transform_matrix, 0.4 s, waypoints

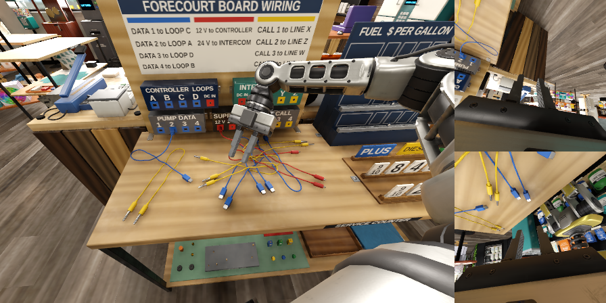R 392 -183 165, -36 54 -76, -84 -55 0, 28. L 445 330 240, 65 0 -76, -1 100 0, 27. Base. Head -23 43. Camera 116 -33 469, 67 -29 -68, -39 -92 0
right matrix: 0.418 -0.836 -0.355 0.392 -0.637 -0.549 0.541 -0.183 -0.647 0.000 -0.762 0.165; gripper: 0.028
left matrix: -0.764 -0.006 0.645 0.445 -0.005 1.000 0.002 0.330 -0.645 -0.002 -0.764 0.240; gripper: 0.027
base: 0.000 0.000 0.000
head: -0.403 0.750

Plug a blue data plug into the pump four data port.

right matrix: 0.495 -0.764 -0.414 0.387 -0.584 -0.645 0.493 -0.172 -0.644 -0.003 -0.765 0.074
left matrix: -0.764 -0.005 0.645 0.445 -0.005 1.000 0.002 0.330 -0.645 -0.002 -0.764 0.240
